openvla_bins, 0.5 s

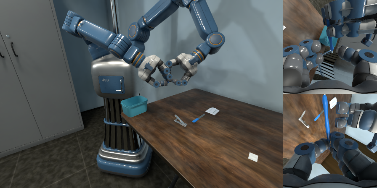R 96 -59 535, 82 57 12, 58 -80 -15, 0, tips 0 -12 115, 15 8 120, -15 10 120. L 135 -76 581, -77 62 11, -63 -77 -6, 28, tips 0 26 108, 15 -25 109, -15 -24 110. Camera 1063, -5 -93 -37

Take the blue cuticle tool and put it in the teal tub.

121 128 132 127 133 140 0 128 128 128 128 128 128 128 128 128 147 117 127 128 128 128 62 128 128 128 128 128 128 128 128 128
